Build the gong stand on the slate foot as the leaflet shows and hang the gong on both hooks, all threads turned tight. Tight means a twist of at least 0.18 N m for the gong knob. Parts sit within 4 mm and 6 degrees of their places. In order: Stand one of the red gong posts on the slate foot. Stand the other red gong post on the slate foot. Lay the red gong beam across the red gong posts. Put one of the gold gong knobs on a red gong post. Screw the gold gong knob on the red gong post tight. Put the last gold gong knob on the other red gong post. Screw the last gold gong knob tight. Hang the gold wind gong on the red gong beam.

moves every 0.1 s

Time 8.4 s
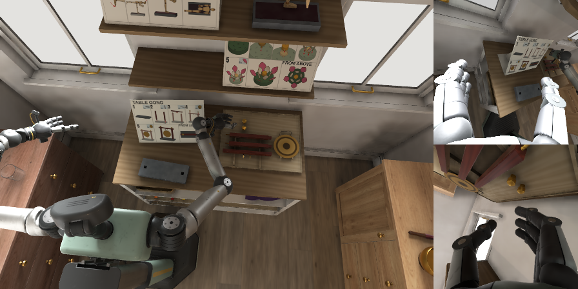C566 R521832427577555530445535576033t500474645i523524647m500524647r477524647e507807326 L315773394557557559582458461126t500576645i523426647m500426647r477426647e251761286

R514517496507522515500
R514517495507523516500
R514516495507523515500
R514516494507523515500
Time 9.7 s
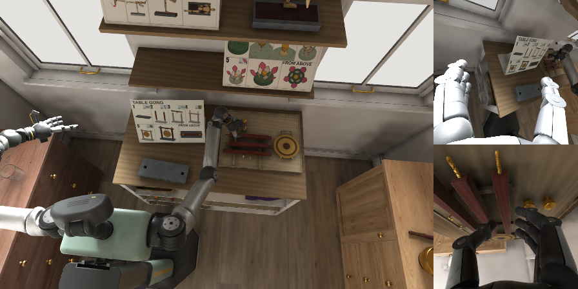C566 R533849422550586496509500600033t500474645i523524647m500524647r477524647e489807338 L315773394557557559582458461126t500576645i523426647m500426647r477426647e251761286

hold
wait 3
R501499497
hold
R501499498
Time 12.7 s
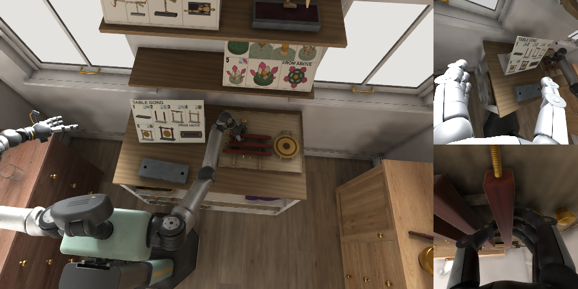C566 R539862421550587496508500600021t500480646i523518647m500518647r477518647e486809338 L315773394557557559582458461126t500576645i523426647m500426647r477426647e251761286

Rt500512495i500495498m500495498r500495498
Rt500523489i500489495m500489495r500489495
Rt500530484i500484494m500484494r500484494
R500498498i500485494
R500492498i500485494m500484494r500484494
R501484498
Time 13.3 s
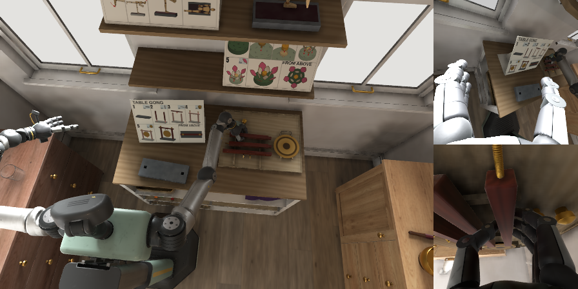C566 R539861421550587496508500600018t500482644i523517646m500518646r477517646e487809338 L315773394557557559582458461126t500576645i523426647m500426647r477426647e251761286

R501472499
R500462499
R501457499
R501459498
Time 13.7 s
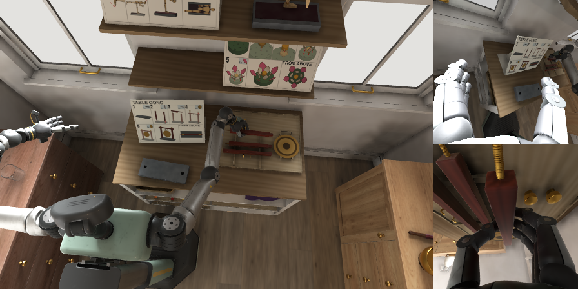C566 R540847421550587496508500600018t500482644i523517646m500518646r477517646e491806338 L315773394557557559582458461126t500576645i523426647m500426647r477426647e251761286

R501473498
hold
R500499499
hold
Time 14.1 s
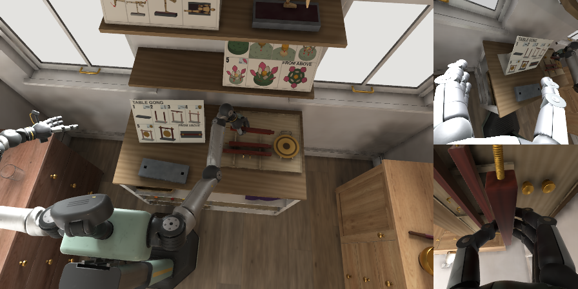C566 R540840421550587496508500600018t500482644i523517646m500518646r477517646e493803338 L315773394557557559582458461126t500576645i523426647m500426647r477426647e251761286

hold
hold
hold
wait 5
R508501503508497497500
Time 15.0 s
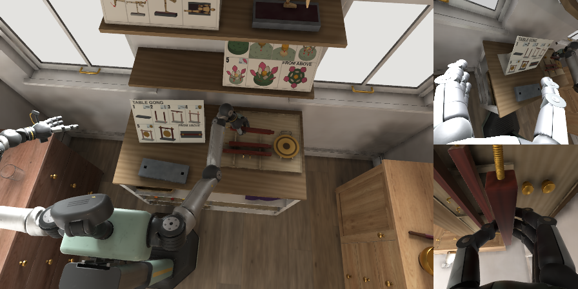C566 R540840421550587498507499600018t500482644i523517646m500518646r477517646e493803338 L315773394557557559582458461126t500576645i523426647m500426647r477426647e251761286

R514506506515494493500
R512523501511495493500
R505535497505497495500
R500526497
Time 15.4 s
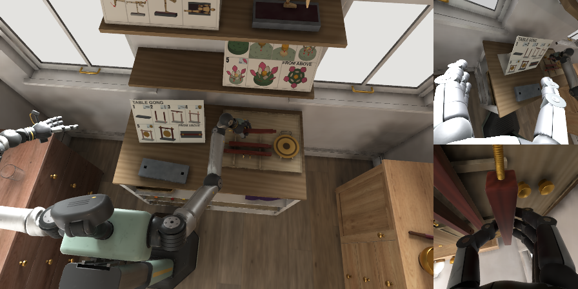C566 R544851422556582512500485599018t500482644i523517646m500518646r477517646e494814331 L315773394557557559582458461126t500576645i523426647m500426647r477426647e251761286

R499508499
hold
R500499498
hold
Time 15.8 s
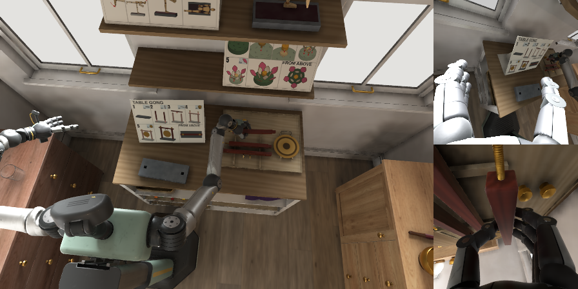C566 R544851422557581513500485599018t500482644i523517646m500518646r477517646e493815330 L315773394557557559582458461126t500576645i523426647m500426647r477426647e251761286

R501495498e496495503 L501495499e500498504
R501488499e496488504 L500489499e500491504
R500481499e498482503 L500481499e500484504
R500476498e500479502 L500475498e500482506
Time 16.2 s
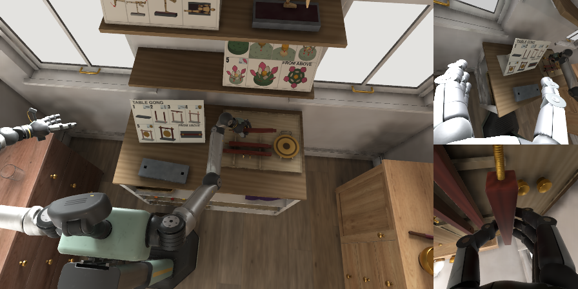C566 R544846423557581513500485599018t500482644i523517646m500518646r477517646e493811331 L315767395557557559582458461126t500576645i523426647m500426647r477426647e251758286

R500474498e500478502 L501475498e500483506
R501477499e499479502 L501478498e500483505
R500481499e498480502 L501482499e500483503
R500482499e498481501 L501482499e500482503
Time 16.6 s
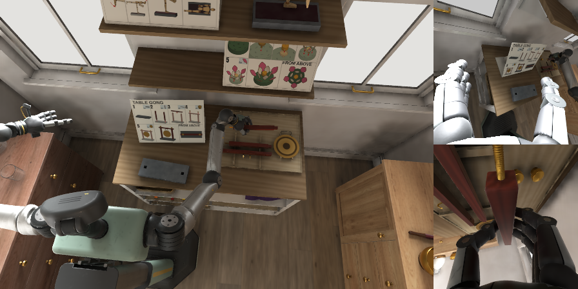C566 R544837422557581512500485599018t500482644i523517646m500518646r477517646e493803331 L315758394557557559582458461126t500576645i523426647m500426647r477426647e251750287

R500481499e498480501 L501480498e500482503
R501478498t500527486i500484494r500483493e498479502 L500479498e500482503
R500480498e498480502 L500479498e500482503
R500481499e498480502 L500482498e500482503
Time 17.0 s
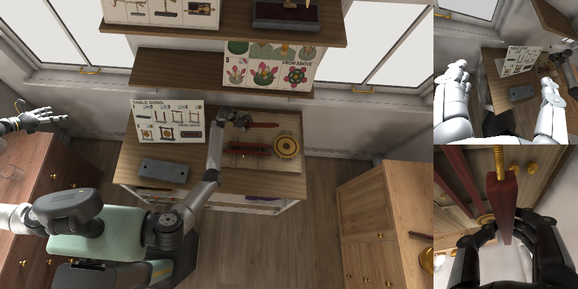C566 R544828422557581512500485599018t500482644i523517646m500518646r477517646e493794331 L315749394557557559582458461126t500576645i523426647m500426647r477426647e251741287

R500481499e498480502 L501481499e500481503
R501482499e497480502 L501482499e500481502
R501487499e496483501 L501487498e500482500
R500494498e497490501
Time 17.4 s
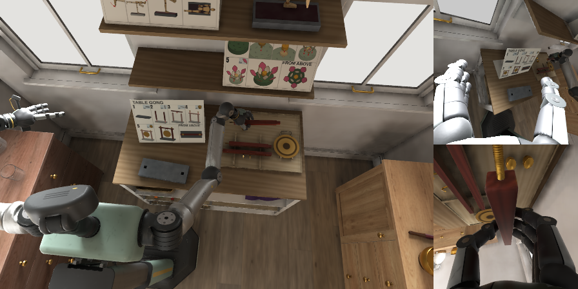C566 R544822423557581513500485599018t500482644i523517646m500518646r477517646e493786331 L315743394557557559582458461126t500576645i523426647m500426647r477426647e251733286

Re498498501
hold
hold
hold
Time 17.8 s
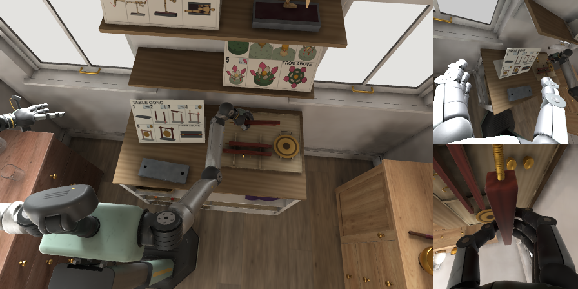C566 R544822423557581512500485599018t500482644i523517646m500518646r477517646e493786331 L315743394557557559582458461126t500576645i523426647m500426647r477426647e251732286

R480501493510501498500
R458504488519501497500
R449506485522500498500
R448505485523500499500
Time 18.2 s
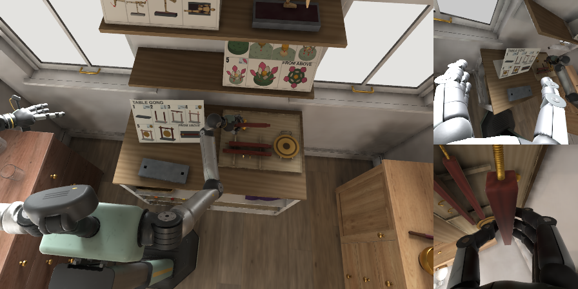C566 R526824419559574533500459591018t500482644i523517646m500518646r477517646e495797319 L315743394557557559582458461126t500576645i523426647m500426647r477426647e251732286

R449505483523498499500 L500499499
R451504483522496500500e495525466
R452504481521495501500e490525465
R452503480520495502500e490523463
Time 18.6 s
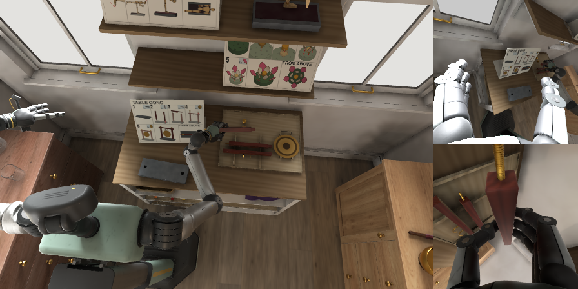C566 R504826412555559559495432573018t500482644i523517646m500517646r477517646e494808303 L315743394557557559582458461126t500576645i523426647m500426647r477426647e251732286

R451502478519494504500e491521461
R452501478518493505500e491518462
R453500478516492506500
R453500479515491508500
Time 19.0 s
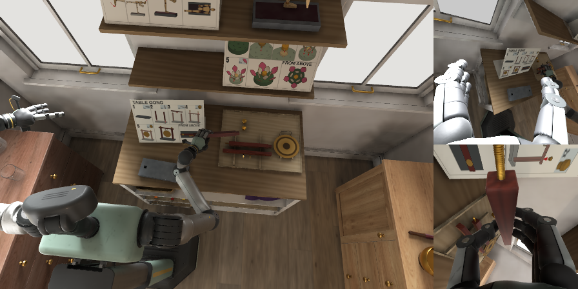C566 R483826403543546578496415553018t500482644i523517646m500517646r477517646e490816286 L315743394557557559582458461126t500576645i523426647m500426647r477426647e251732286

R454499481513490510500
R453498481512489512500
R454495483511488515500e511498472
R454493484510486517500e517493475
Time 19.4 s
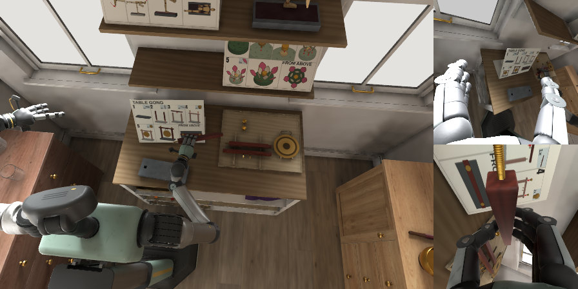C566 R461824396520538590507407537018t500482644i523517646m500517646r477517646e491817272 L315743394557557559582458461126t500576645i523426647m500426647r477426647e251732286

R456492486507485519500e521489480
R457492486504484520500e525486485
R459492486501483521500e529483492
R460493486497482521500e531481499
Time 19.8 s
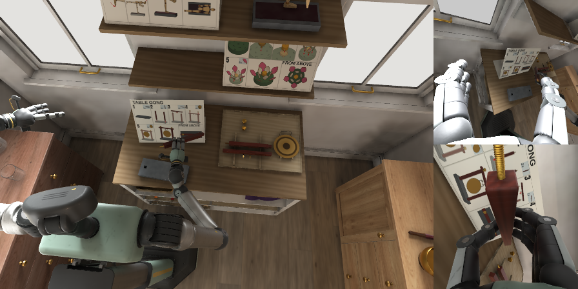C566 R442821390487535593526411537018t500482644i523517646m500517646r477517646e501812265 L315743394557557559582458461126t500576645i523426647m500426647r477426647e251732286

R462493486494482520500e529479508
R462492486492483519500e527480515
R463491487489483518500e522481523
R464490488487482518500e518484529
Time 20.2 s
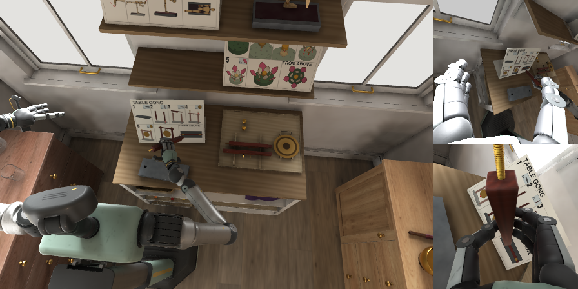C566 R424818383455539580538427557018t500482644i523517646m500517646r477517646e511805270 L315743394557557559582458461126t500576645i523426647m500426647r477426647e251732286

R466489488485483516500t500527487m500483493
R468489488482483514500
R470488488481484511500
R470488487479485510500
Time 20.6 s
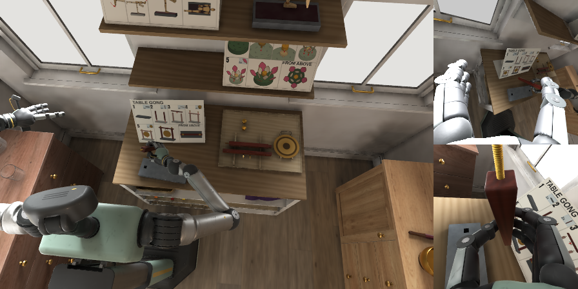C566 R408814377430545555534454582018t500482644i523517646m500517646r477517646e513801285 L315743394557557559582458461126t500576645i523426647m500426647r477426647e251732286

R471489486477487508500
R472491486476488506500
R472492485476489505500
R474493485477491504500
